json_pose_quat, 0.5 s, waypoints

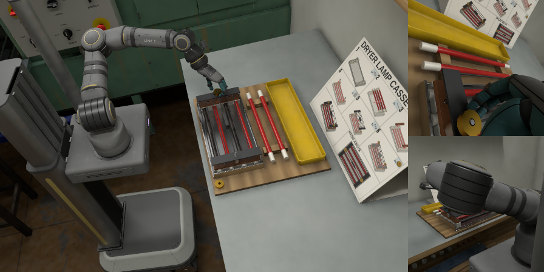R 458 121 100, -2 1 -100, 71 -70 -2, 35, tips 13 15 105, 20 63 105, 6 63 105. Base. Camera 460 -816 1009, -6 63 -78, 99 -8 -13
{"arm": {"position": [0.458, 0.121, 0.100], "rotation": [0.009, -0.923, -0.386, 0.006], "gripper": 0.035, "thumb": [0.013, 0.015, 0.105], "index": [0.020, 0.063, 0.105], "middle": [0.006, 0.063, 0.105]}, "base": [0.000, 0.000, 0.000]}

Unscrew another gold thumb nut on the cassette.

{"arm": {"position": [0.459, 0.119, 0.099], "rotation": [0.000, -0.997, 0.079, 0.000], "gripper": 0.024, "thumb": [0.013, 0.021, 0.105], "index": [0.020, 0.058, 0.105], "middle": [0.006, 0.057, 0.105]}}
